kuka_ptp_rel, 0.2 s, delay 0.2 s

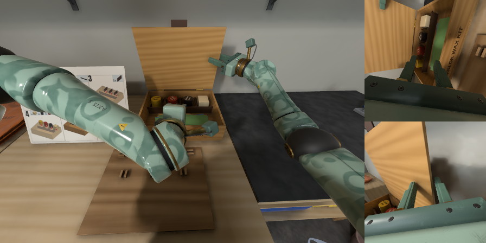R joints 83 14 -25 45 113 -45 -63, 839 -146 260, 72 69 5, 67 -72 18, 40. L joints 123 15 -106 130 72 -114 62, 522 7 175, 89 -12 -43, -43 5 -90, 39. Torso joints 197. Base. Head 0 42. Camera 216 0 436, 74 0 -67, 0 -100 0

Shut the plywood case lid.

R: PTP_REL {A1 -1.59, A2 0.59, A3 1.53, A4 1.56, A5 2.12, A6 -3.35, A7 -3.52}
R: GRIP(36.9)
